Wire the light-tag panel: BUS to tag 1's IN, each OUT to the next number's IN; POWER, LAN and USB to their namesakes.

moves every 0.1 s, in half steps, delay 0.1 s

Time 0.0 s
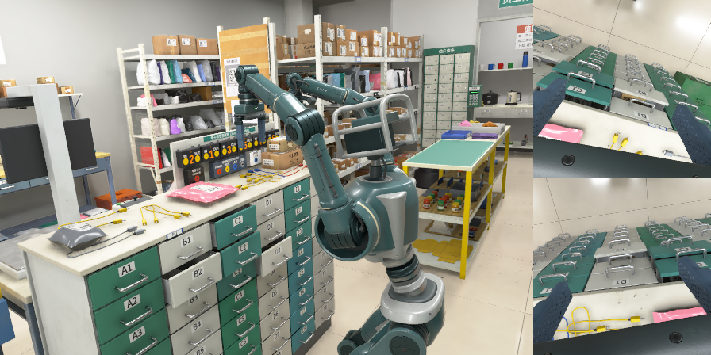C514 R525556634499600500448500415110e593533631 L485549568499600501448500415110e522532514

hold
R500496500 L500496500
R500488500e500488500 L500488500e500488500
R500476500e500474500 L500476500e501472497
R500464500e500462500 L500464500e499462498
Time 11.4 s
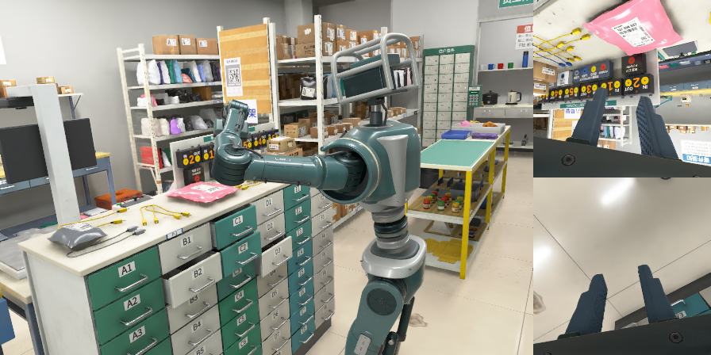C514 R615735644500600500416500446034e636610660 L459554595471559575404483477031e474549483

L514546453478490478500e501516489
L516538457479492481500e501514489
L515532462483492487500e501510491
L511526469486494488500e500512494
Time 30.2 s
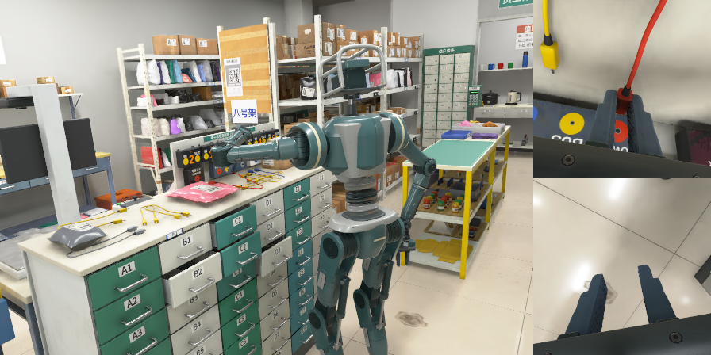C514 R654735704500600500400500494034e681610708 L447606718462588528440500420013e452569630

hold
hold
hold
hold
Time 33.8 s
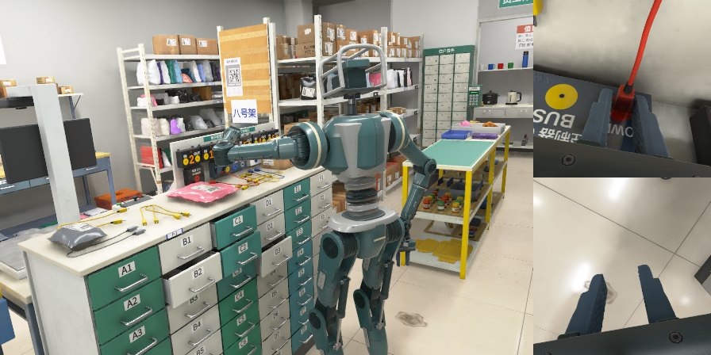C514 R654735704500600500400500494034e680610708 L436606725462588528440500420018e453568635

L510500493
hold
hold
hold
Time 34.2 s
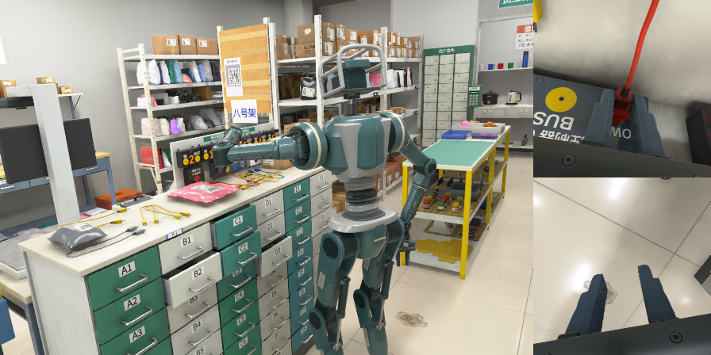C514 R654735704500600500400500494034e680610708 L437605724462588528440500420018e453568634

L500502500500500500482
hold
hold
hold
hold
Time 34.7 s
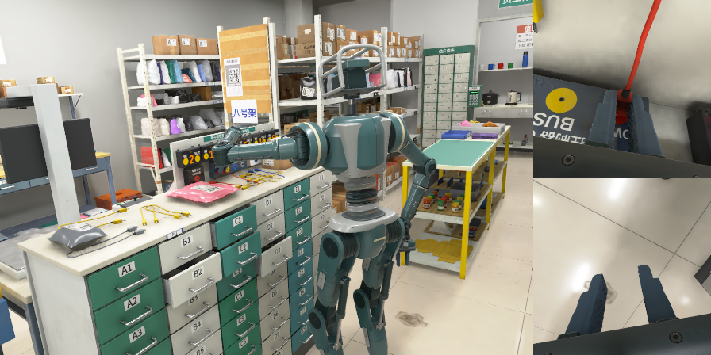C514 R654735704500600500400500494034e680610708 L437606724462588528440500420013e453568634

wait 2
L490500507503498501500
L480500515504498505500
L473502519506500506500
L467502523
L466502524507500508500
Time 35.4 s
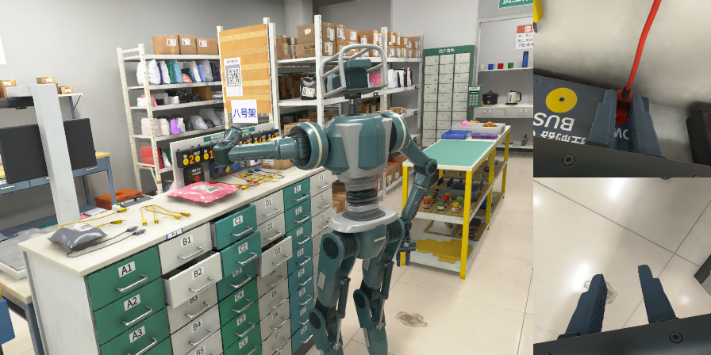C514 R655735704500600500400500494034e681610708 L437606724462588528440500420013e453569635

L469502521
L484500509505498503500
L494500502502498499500
L498500501
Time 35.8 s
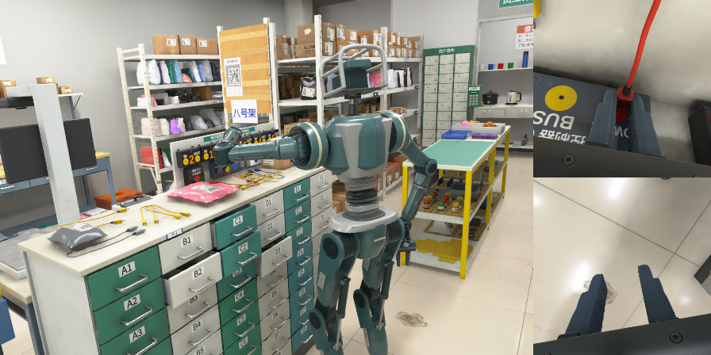C514 R655735704500600500400500494034e681610708 L436606725461588529440500420013e453569635

hold
L496500501500500500500
hold
hold
L500500500
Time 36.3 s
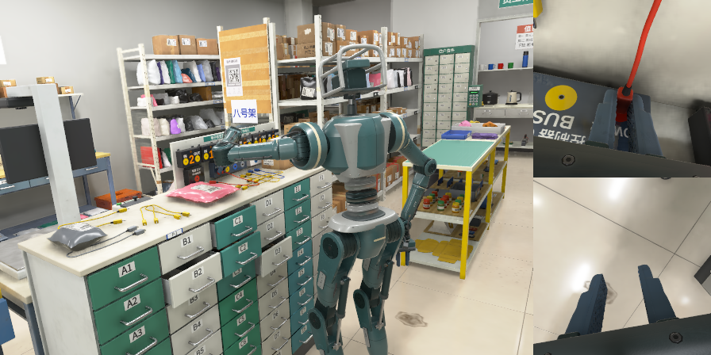C514 R654735704500600500400500494034e680610708 L436606725461588529440500420013e453569634

L502500499
L498500501
L495500504500500500513
L496500501
L500500500
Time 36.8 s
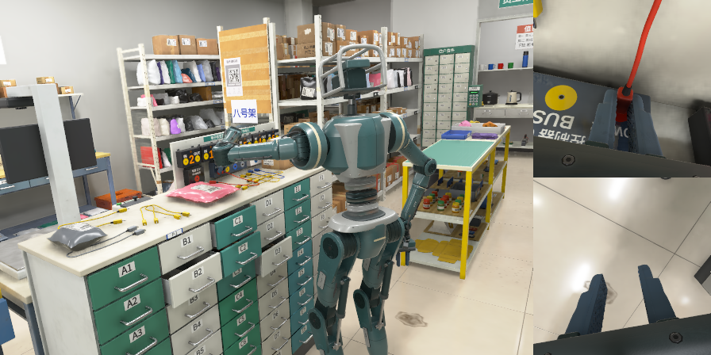C514 R654735704500600500400500494034e680610708 L436606725461588529441500420016e453569635

hold
hold
hold
hold
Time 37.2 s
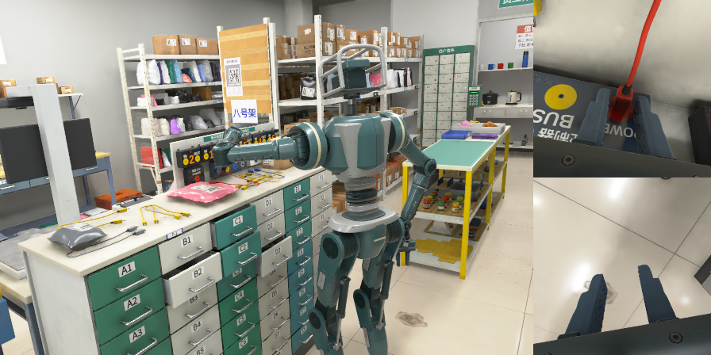C514 R654735704500600500400500494034e680610708 L436606725461587529441500420026e453569634

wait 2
L506488494
L515472487
L521458472500496500500
L519454454500490500503
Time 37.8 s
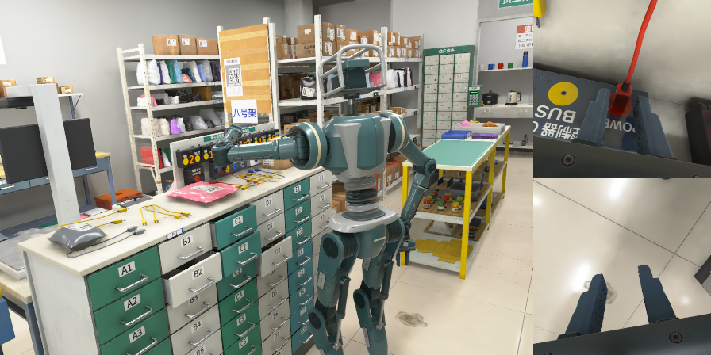C514 R654735704500600500400500494034e680610708 L437603723461587529440500420026e452568633

L512456427501476502500
L503460405501460504500e492482442
L496466390501448504500e496482440
L492472383501442504500e498488442
